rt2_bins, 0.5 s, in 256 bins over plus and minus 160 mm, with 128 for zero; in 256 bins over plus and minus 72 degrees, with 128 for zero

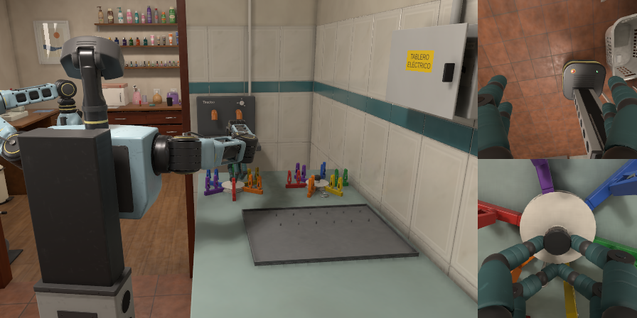R 607 -326 47, 0 0 -100, 90 44 0, 22, tips 18 -19 130, 19 19 130, -19 5 125, -19 -5 126. L 406 284 225, 0 0 -100, 0 -100 0, 112, tips 19 66 131, 19 -66 131, -19 -66 131, -19 66 131. Base. Camera -913 -487 582, 95 10 -28, 10 -100 -1

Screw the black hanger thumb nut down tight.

0 132 130 132 128 128 157 158 128 100 137 128 165 145 128 157 141 128 99 141 128 128 128 128 128 128 0 128 128 128 128 128 128 128 128 128 128 128 128 128 128 128
